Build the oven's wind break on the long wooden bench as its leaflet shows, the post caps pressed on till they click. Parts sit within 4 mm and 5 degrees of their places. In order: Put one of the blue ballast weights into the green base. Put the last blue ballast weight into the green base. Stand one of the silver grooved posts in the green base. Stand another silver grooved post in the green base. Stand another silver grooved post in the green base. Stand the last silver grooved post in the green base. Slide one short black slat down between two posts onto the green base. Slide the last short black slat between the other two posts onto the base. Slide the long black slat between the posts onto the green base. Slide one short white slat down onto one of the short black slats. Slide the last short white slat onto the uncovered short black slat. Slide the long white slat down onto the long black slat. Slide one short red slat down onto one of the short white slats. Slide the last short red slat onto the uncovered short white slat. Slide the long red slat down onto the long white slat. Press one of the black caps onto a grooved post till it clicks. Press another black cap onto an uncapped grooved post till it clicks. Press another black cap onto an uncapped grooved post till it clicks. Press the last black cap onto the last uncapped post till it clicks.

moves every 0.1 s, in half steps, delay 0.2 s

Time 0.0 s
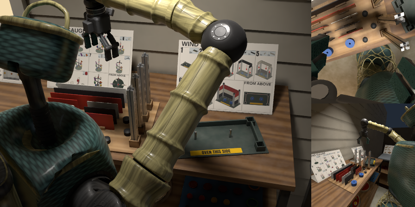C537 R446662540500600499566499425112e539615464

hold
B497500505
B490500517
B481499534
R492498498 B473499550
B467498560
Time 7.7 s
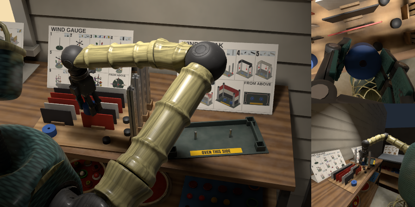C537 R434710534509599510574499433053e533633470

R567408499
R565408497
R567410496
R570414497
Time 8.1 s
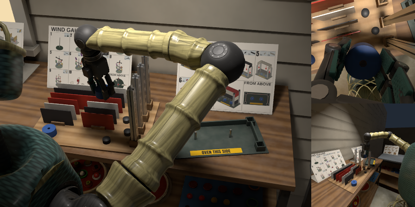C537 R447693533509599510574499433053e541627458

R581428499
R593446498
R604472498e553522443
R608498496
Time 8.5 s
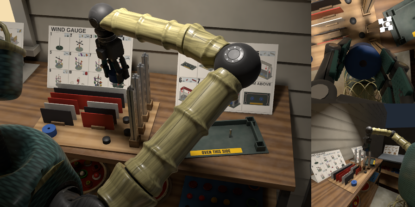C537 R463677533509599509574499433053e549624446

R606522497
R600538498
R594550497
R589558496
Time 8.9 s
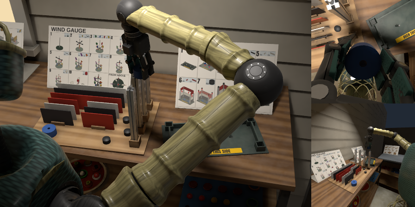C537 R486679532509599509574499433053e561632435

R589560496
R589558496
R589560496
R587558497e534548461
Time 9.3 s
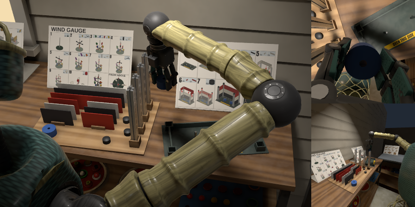C537 R508693531509599509574499433053e569642425

R587558497
R587558497
R589558496
R589556496
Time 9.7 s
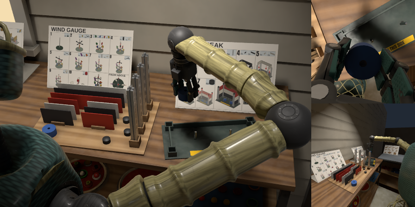C537 R525705531509599509574499433053e576651417

R587558497
R587558497
R588558499e516540473
R587556497
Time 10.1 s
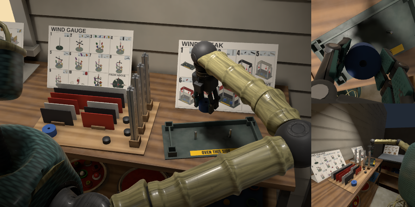C537 R544719530509599509574499433053e580659410

R578556498
R564550498
R538540499
R514526500
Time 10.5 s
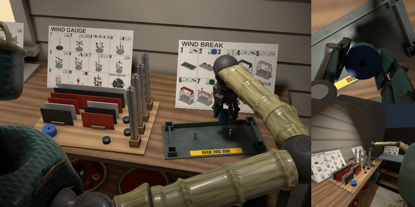C537 R562732529509599509574500433053e582666406

R500510500
hold
hold
hold
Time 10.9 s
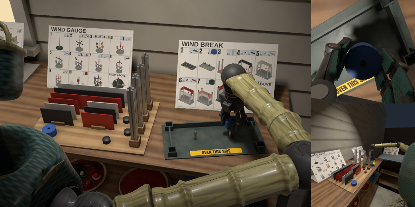C537 R566738529509599509574499433053e582668406

R498496501
hold
hold
R497494499
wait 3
R496506501
R496516501
R496520501
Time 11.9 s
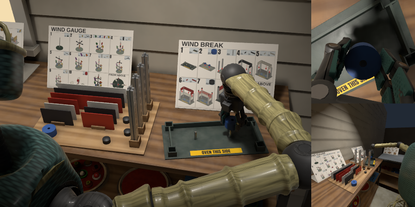C537 R566738529509599510574499433053e582668406

R497516499
R497514499
R497510499
R497504499
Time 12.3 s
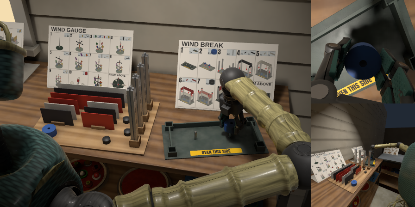C537 R565743530509599509574499433053e582669407

hold
hold
hold
R498496501
R498502501
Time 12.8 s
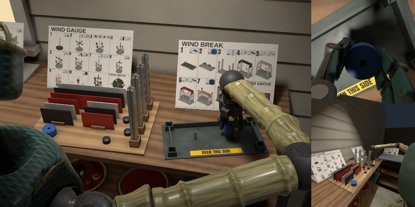C537 R565744530509599509574499433053e582670407

R497510499
R499520498
R500528500
R498526501
R497518499e501514502
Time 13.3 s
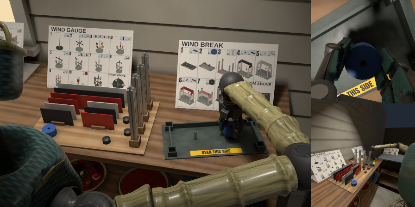C537 R565748529509599509574499433053e582671407

R499508498
R499502498
hold
hold
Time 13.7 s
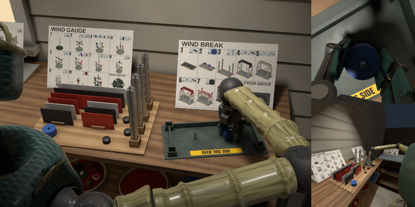C537 R565752530509599510574500433053e583673407

R497500499500500500520
hold
hold
hold
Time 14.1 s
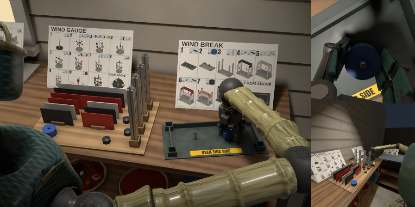C537 R565752530509599510574500433073e583673407

hold
R500498500
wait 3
R498486501
R498470501
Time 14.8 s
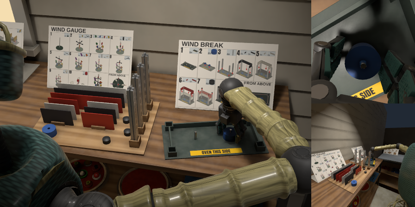C537 R565752529509599510574500433073e583673407

R496442501
R490420499
R468406502
R445412503500500500497
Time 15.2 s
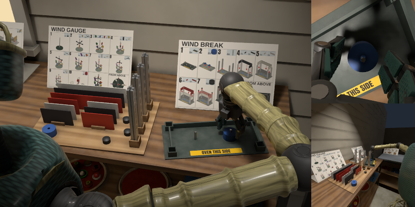C537 R564741530509599510574500433073e582669406

R424420505e491468518
R415426506e489472524
R412430506
R412430506
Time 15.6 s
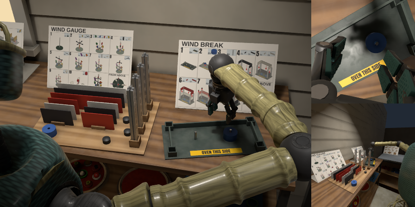C537 R550724531509599510574500433070e580662409

R412430506
R411430507
R412432506
R412430506
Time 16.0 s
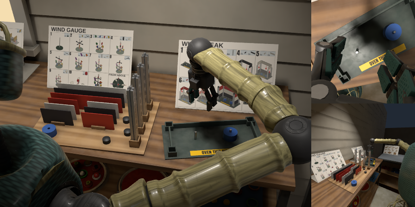C537 R531709532510599510574500433070e576653416

R411430504e473460539
R412430506e470462542
R412430506
R412430506
